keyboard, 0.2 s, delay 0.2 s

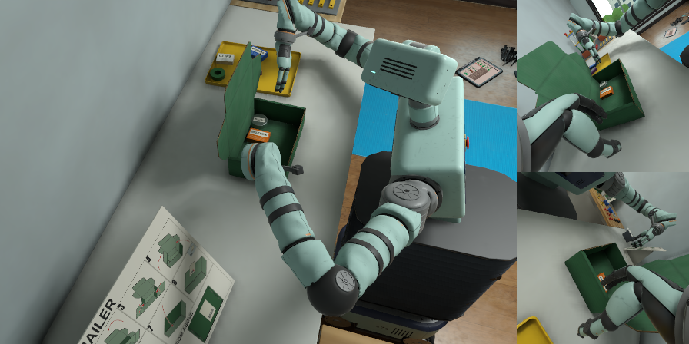R 73 899 1027, -16 99 0, -7 -1 -100, 70, tips 13 -2 104, 17 80 105, 4 81 105. L 23 870 647, 9 100 1, 16 0 -99, 40, tips 13 -13 104, 17 -66 105, 3 -66 105. Base. Camera 1812, 1 80 60, 100 -1 0

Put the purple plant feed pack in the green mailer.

R> a25 f6 w40 q4 x1 L> x1
